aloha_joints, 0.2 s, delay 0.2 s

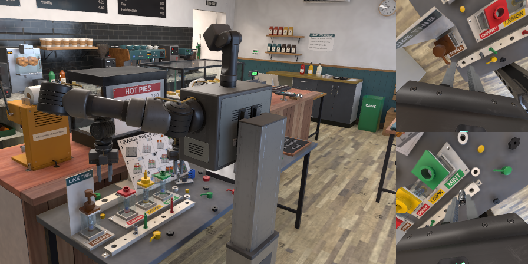R joints 90 10 -116 116 -66 -12 39, 393 -93 179, 0 0 -100, -43 -90 0, 18. L joints 106 49 -119 130 -71 -3 -51, 403 322 273, 0 1 -100, -63 -78 -1, 28. Torso joints 912. Base. Camera -675 1013 856, 62 -73 -29, -75 -66 3
[1.853, 0.859, -2.076, 2.268, -1.238, -0.044, -0.891, 0.26, 1.563, 0.177, -2.028, 2.031, -1.155, -0.206, 0.687, 0.16, 0.912, 0.000, 0.000, 0.000]

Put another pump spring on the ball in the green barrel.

[1.849, 0.858, -2.077, 2.264, -1.236, -0.048, -0.893, 0.26, 1.683, 0.164, -1.963, 1.842, -1.180, 0.009, 0.534, 0.13, 0.913, 0.000, 0.000, 0.000]
